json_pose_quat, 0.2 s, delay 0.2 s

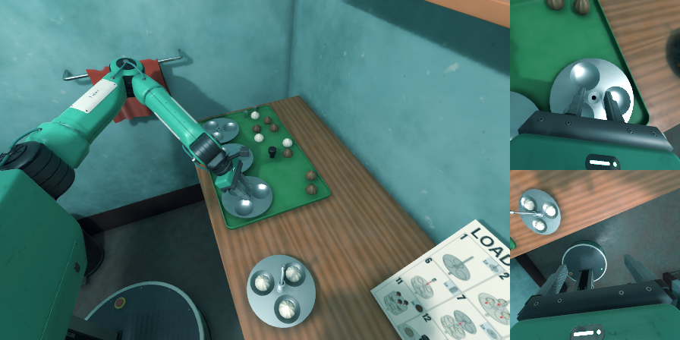R 451 -217 302, 0 0 -100, 0 -100 0, 110. L 543 308 42, 49 -18 -85, -34 -94 1, 36. Base. Camera 517 -195 706, 7 66 -74, 99 -16 -4
{"right": {"position": [0.451, -0.217, 0.302], "rotation": [0.000, 1.000, 0.000, -0.001], "gripper": 0.110}, "left": {"position": [0.543, 0.308, 0.042], "rotation": [0.050, 0.948, -0.163, 0.269], "gripper": 0.036}, "base": [0.000, 0.000, 0.000]}

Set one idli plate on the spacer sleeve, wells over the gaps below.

{"left": {"position": [0.543, 0.308, 0.035], "rotation": [0.048, 0.948, -0.164, 0.268]}}
